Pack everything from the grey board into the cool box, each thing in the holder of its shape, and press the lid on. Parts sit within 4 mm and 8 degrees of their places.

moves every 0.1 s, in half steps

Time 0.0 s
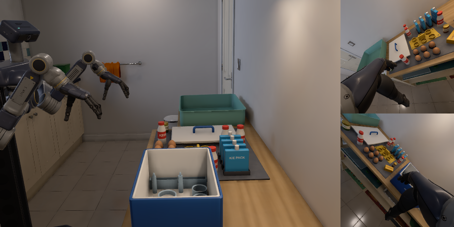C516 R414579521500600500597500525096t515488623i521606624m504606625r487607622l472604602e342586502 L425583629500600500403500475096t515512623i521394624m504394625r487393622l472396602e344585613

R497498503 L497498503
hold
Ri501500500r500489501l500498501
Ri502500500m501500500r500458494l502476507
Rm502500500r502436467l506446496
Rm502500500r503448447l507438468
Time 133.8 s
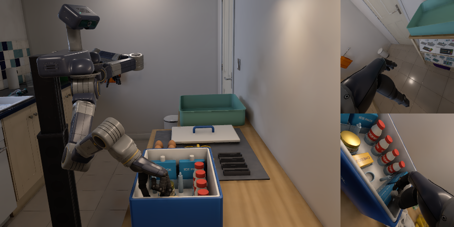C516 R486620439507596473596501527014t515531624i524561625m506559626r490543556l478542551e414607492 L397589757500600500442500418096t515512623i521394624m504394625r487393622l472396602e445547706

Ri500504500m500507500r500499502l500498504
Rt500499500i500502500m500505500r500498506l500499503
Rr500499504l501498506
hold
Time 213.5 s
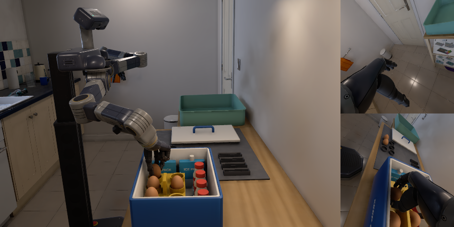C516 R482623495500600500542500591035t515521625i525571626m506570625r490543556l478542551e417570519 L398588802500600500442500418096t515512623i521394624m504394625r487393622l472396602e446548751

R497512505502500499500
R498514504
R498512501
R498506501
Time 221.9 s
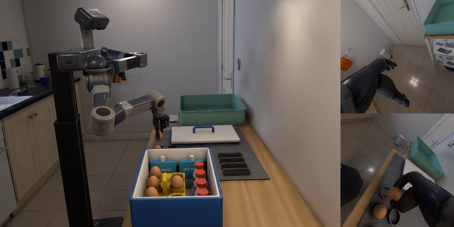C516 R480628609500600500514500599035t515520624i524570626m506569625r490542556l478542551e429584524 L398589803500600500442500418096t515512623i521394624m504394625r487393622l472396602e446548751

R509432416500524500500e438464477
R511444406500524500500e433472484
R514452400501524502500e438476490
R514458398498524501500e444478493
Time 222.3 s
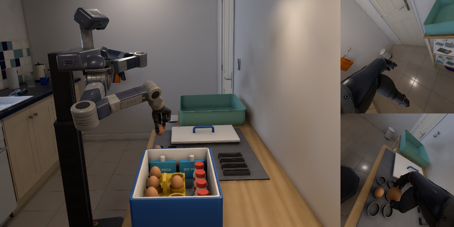C516 R482615589500600501531499595035t514520624i524570625m506569625r490543556l478542551e415577520 L398589803500600500442500418096t515512623i521394624m504394625r487393622l472396602e446548751

R513466396498524501500e449482496
R515470395500524500500e457486500
R515474392500524500500e463484500
R513476393498522501500e473484499
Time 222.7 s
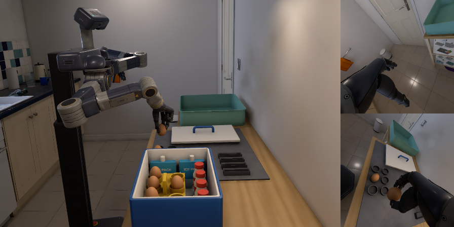C516 R486608567500600501548499588035t514520624i524570625m506569625r490543556l478542551e404574520 L398589803500600500442500418096t515512623i521394624m504394625r487393622l472396602e446548751

R513480393498522501500e480484499
R515482392500524500500e486486499
R515484392499524498500e493484498
R515486392497522500500e500484497
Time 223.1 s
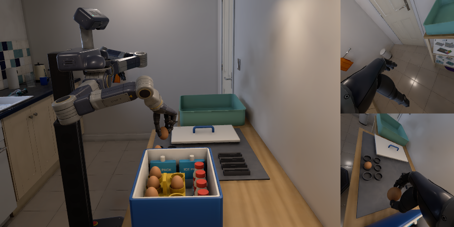C516 R489604543500600501563500578035t514520624i524570625m506569625r490543556l478542551e401571520 L398589803500600500442500418096t515512623i521394624m504394625r487393622l472396602e446548751

R515486392498522501500e507486496
R515488392500524500500e510486496
R515490392499526498500e515484495
R515492392499528498500e522484494
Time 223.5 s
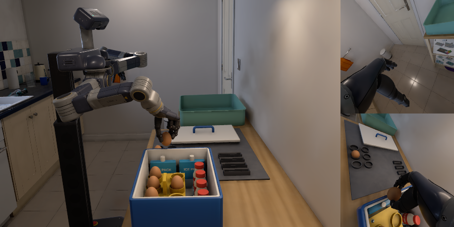C516 R493602519500600501576500565035t514520624i524570625m506569625r490543556l478542551e403567519 L398588803500600500442500418096t515512623i521394624m504394625r487393622l472396602e446548751

R515496392498532501500e523484496
R513498393498534501500e526482496
R513500396499536498500e529490496
R513504402499538498500e531492497
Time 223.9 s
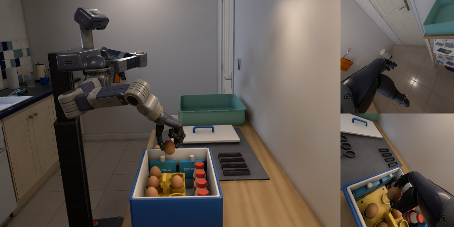C516 R496602496500600501590500544035t514520624i524570625m506569625r490543556l478542551e409565518 L398588803500600500442500418096t515512623i521394624m504394625r487393622l472396602e446548751

R511508411497538500500e529488496
R510510420497538500500
R511514430497538500500
R509516437497538500500
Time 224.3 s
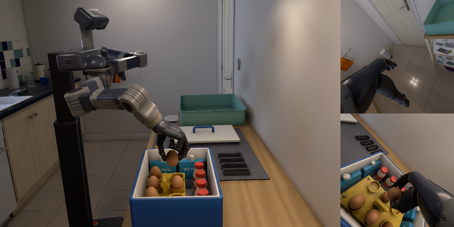C516 R498604477500600501598500517035t514520624i524570625m506569625r490543556l478542551e415563518 L398588802500600500442500418096t515512623i521394624m504394625r487393622l472396602e446548751

R507518447499538498500
R506520452500538500500
R506522458500538500500
R504524465497538500500e497500500
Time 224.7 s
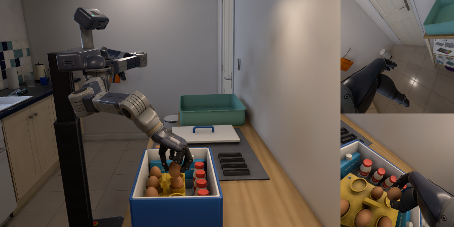C516 R500608467500600501600500492035t514520624i524570625m506569625r490543556l478542551e418564518 L398588802500600500442500418096t515512623i521394624m504394625r487393622l472396602e446548751

R502526472497538500500
R502524475499538498500
R501528480499538498500
R501530486500538500500
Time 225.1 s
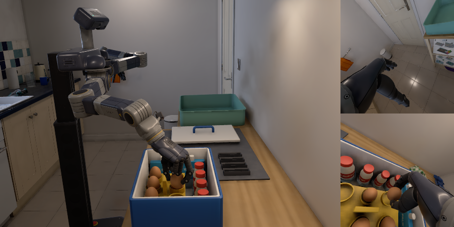C516 R501615460500600500592500461035t514520624i524570625m506569625r490543556l478542551e417565518 L398588802500600500442500418096t515512623i521394624m504394625r487393622l472396602e446548751

R501532492500536500500
R500528494499534498500
R497522497499528498500e496496498
R497514500500518500500e497488500
